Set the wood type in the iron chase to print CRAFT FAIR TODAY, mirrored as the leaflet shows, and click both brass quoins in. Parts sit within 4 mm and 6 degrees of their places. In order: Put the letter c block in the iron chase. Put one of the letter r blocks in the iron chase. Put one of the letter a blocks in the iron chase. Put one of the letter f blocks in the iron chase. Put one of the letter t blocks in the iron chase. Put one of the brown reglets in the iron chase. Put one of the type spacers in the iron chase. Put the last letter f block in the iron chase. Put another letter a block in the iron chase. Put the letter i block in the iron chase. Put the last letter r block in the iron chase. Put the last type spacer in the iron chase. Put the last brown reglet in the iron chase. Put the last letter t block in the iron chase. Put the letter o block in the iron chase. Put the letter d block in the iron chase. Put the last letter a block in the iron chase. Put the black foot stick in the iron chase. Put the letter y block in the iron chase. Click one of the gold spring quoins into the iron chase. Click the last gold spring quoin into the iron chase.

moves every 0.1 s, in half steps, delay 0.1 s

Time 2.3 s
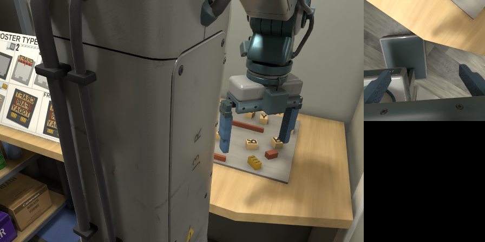C530 R533576358500600500596500527110e495486284

hold
E500510
E500535
E500566
E500586
E499586
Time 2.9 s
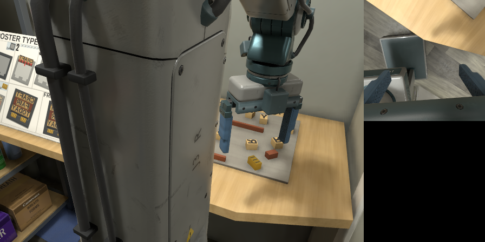C530 R533576358500600500596500527110e495486284

E499562
hold
hold
hold
hold
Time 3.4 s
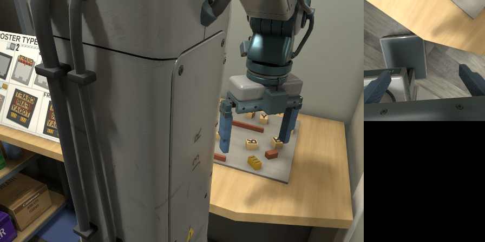C530 R533576358500600500596500527110e495486284

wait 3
B500500507
B500500520
B500500538
R498500500 B500500554
B500500565
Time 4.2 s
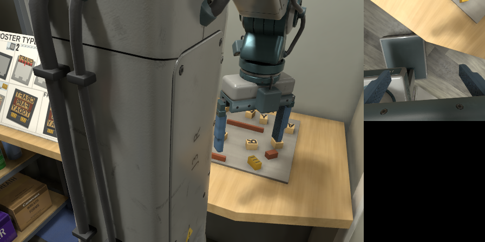C530 R529576359500600500595500532110e494486284

B500500571
B500500573
B500500570
B500500562
B500500550
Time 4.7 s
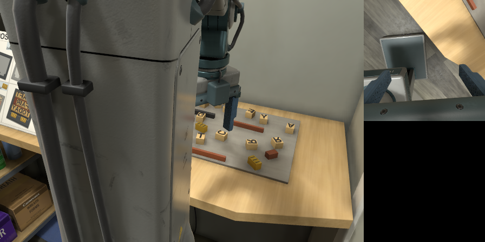C530 R507576364500600500584500554110e493486282

B500500535
B500500518
B504500509
R502500501 B514500515
B528501532
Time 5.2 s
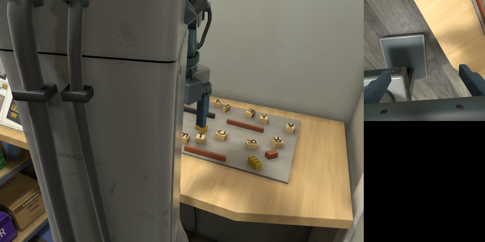C530 R497576365500600500577500564110e492486282

B540502549
R496500502 B550503561
R497500501 B557503568
B561504573
R497500500 B562504575
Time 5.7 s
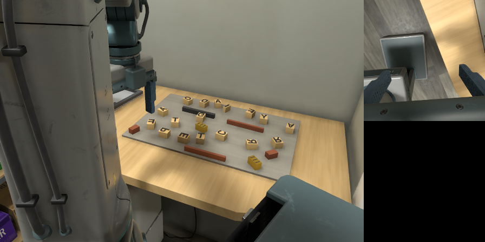C530 R467576378500600500565500576110e476486296

B560504573
B555504566
B547503557
B537502543
B525501526
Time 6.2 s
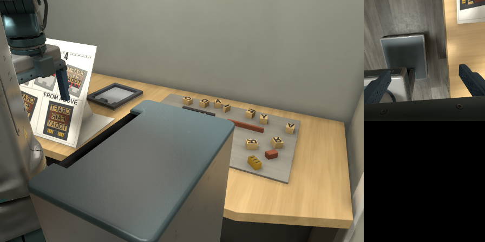C530 R421576388501600500544500590110e450486310

B511501511
R504500499 B503501498
B501501490
B503500482
B505500475
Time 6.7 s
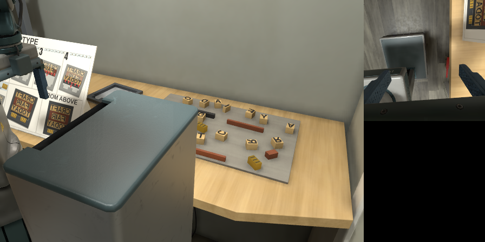C530 R412576389500600500540500592110e444486313

R501500502 B507500467
B508500460
B510500452
B512500446
B513500440
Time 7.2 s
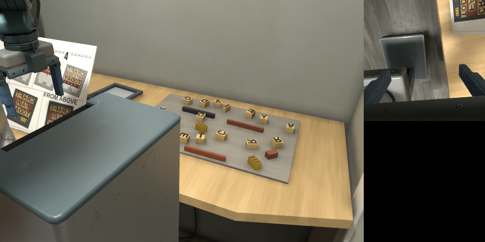C530 R419576396500600500551500586110e441486316

R500500500 B514500434
B515499428
B516499423
R502500501 B517499418
B517499415
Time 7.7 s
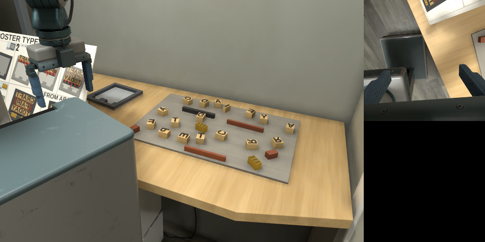C530 R433576405500600500570500572110e436486322

B518499412
B519499410
B519498409
B519498407
B519498408
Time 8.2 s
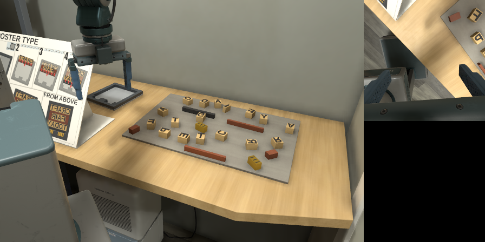C530 R454576411500600500588500548110e433486331

B519498410
B519498411
B518498413
B518498416
B517498420
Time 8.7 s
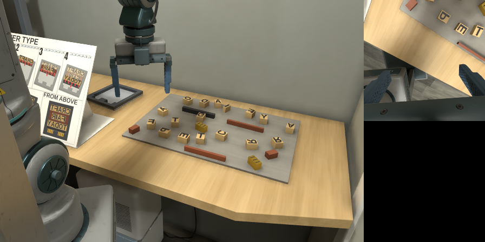C530 R478576411500600500598500518110e432486342

B516499425
B515499430
B514499435
B513499440
B511499447
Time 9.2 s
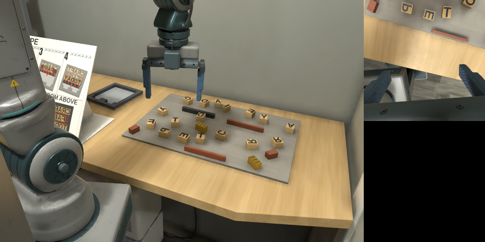C530 R497576405500600500600500491110e434486350

B510499454
R498500501 B509499461
B507499468
B505499476
B504499483
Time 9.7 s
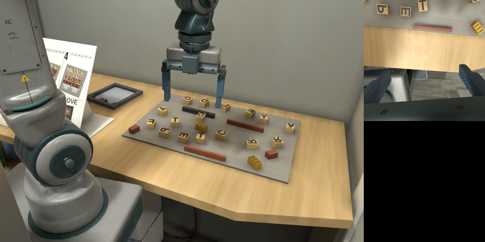C530 R507576400500600500597500475110e437486355

B502499491
R499500503
hold
hold
hold
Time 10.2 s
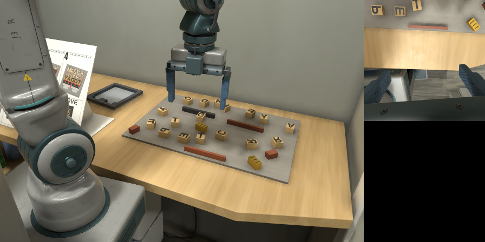C530 R509576398500600500596500472110e437486356

R502502504 B500500500
R505508509500502500500
R513522525500506500500
R523536540500512500460
R535552561500518500460
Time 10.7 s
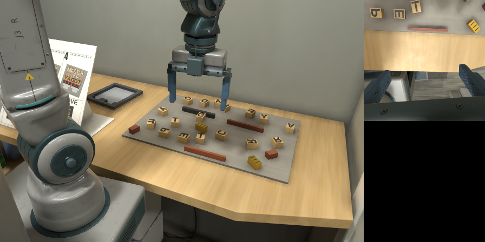C530 R510578400500600500595500470110e439486358

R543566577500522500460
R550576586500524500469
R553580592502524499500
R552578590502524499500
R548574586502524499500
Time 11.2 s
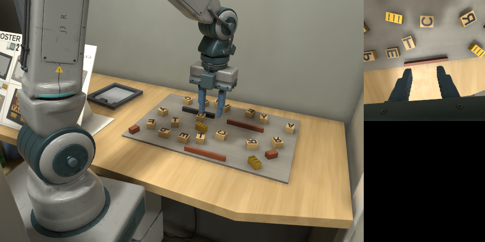C530 R521595420499600499588500453039e459489378

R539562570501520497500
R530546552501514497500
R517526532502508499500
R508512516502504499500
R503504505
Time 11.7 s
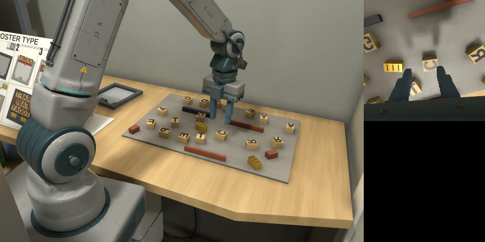C530 R529610436500600500580500440039e472498394

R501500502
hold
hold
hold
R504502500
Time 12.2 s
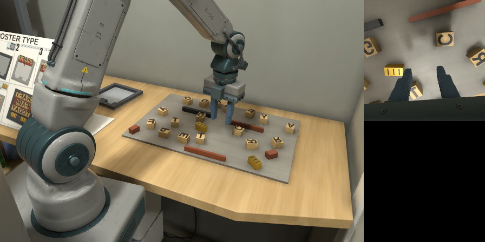C530 R530610437500600500579500439039e473498395

R514504501
R532506505
R549508508498498501500
R558510510498496501500
R556510511
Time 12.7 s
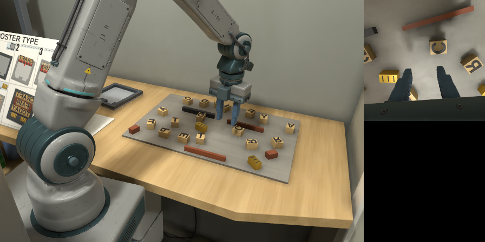C530 R536611438500600500580500440039e477501397

R540506508
R522504504
R510502502502498499500
hold
R500500500
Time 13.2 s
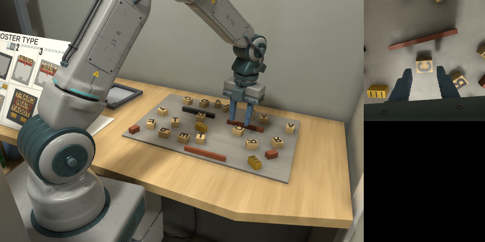C530 R545613440500600500581500441039e483505400

hold
hold
hold
R500508500500502500500
R497518499500504500500
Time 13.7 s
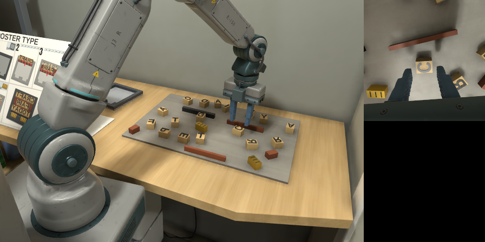C530 R545613440500600500581500441039e483505400

R497526499
R500528500500502500500
R500524500
R500516500
R500508500
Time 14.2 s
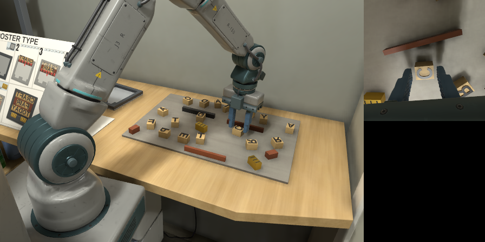C530 R544620440500600500580500439039e485507401

hold
hold
R500500500500500500495
hold
R500500500500500500491
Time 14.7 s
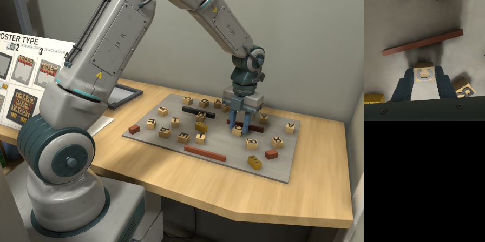C530 R544620440500600500580500440034e485507402

hold
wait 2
R500492500
R500484500
R500470500
R498460501
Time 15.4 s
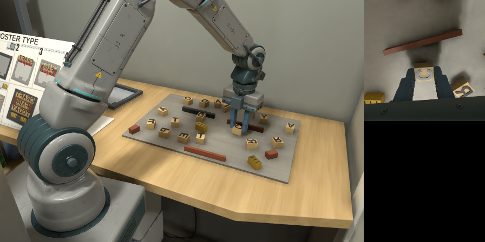C530 R544619440500600500580500440030e485507401

R491454505500498500500
R482456512498492501500
R463466529498480501500
R441476547500470500500
R418488564500458500500
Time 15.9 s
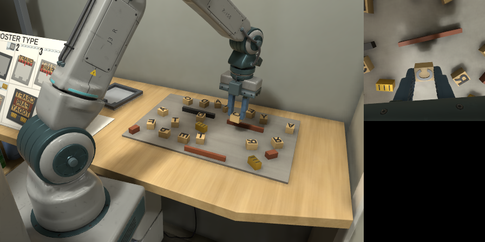C530 R541608443500600500583500445030e480503399

R403496574500450500500
R394502581500446500500
R392500582500446500500
R392500582500444500500
R393500584500444500500
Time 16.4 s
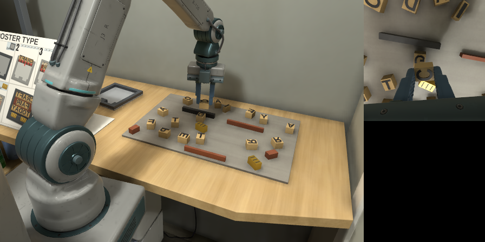C530 R516607461500600500599500486030e470500402

R391502585500444500500
R390500583501446502500
R392502582501444502500
R393504584500444500500
R393506584500444500500
